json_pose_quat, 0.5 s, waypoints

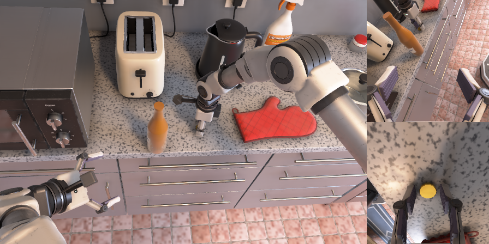R 614 -389 14, 0 0 -100, 50 -87 0, 42. L 625 -7 222, -10 -82 -56, -85 36 -37, 96. Camera 358 145 903, 29 -47 -83, -76 -64 10
{"right": {"position": [0.614, -0.389, 0.014], "rotation": [0.001, -0.966, -0.259, 0.000], "gripper": 0.042}, "left": {"position": [0.625, -0.007, 0.222], "rotation": [0.271, 0.415, -0.779, 0.383], "gripper": 0.096}}

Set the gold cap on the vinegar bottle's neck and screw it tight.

{"right": {"rotation": [0.000, -0.966, -0.259, 0.001], "gripper": 0.000}, "left": {"position": [0.626, -0.007, 0.222]}}
